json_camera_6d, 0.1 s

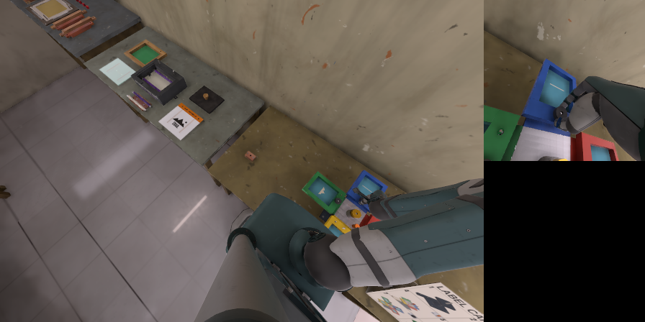R 581 185 768, 1 38 92, 89 -42 16, 11, tips 10 28 124, 15 63 125, 6 45 62. Base. Camera 1725, 0 -36 -93
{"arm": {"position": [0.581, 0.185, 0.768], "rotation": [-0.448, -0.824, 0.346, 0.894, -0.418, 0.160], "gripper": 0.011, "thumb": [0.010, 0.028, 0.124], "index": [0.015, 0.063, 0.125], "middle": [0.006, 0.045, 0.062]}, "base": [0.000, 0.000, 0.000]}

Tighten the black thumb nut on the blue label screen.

{"arm": {"position": [0.582, 0.186, 0.767], "rotation": [-0.444, -0.827, 0.345, 0.896, -0.415, 0.159], "gripper": 0.000, "thumb": [0.023, 0.054, 0.115], "index": [0.018, 0.042, 0.116], "middle": [0.006, 0.045, 0.063]}, "base": [0.000, 0.000, 0.000]}
